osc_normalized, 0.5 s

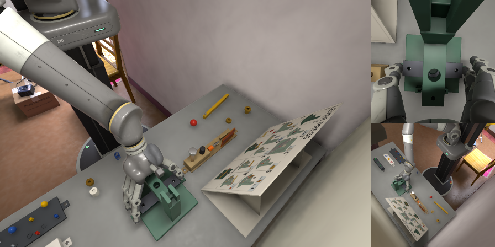R 619 -7 57, 39 2 -92, 6 -100 1, 147, tips 0 -87 177, 30 95 176, 0 83 179, -30 95 176. Camera 860 -82 667, -51 39 -76, 61 79 0

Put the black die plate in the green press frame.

[0.000, 0.001, -0.036, 0.000, 0.000, 0.000, -0.73, 0.000, 0.000, 0.000, 0.000, 0.000, 0.000, 0.000, 0.000, 0.000, 0.000, 0.000, 0.000]
